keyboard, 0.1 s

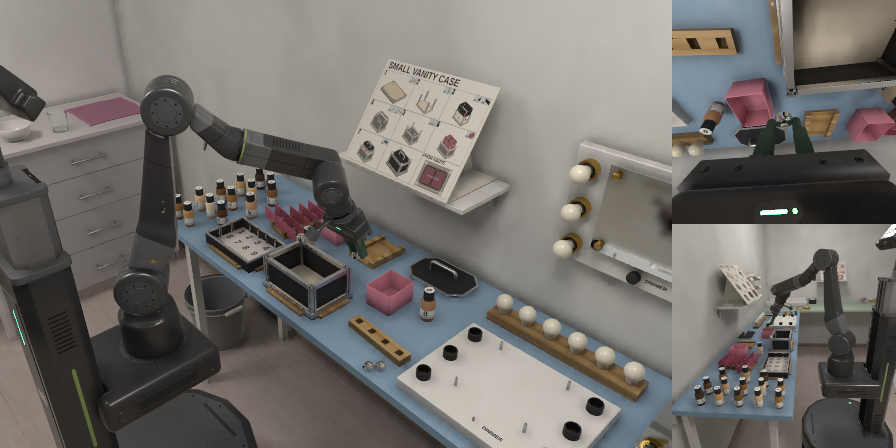R 55 769 1203, 30 92 27, -67 0 74, 23. Base. Camera 908, 0 50 87, 100 0 0

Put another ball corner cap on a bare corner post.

> a4 f1 w2 x23
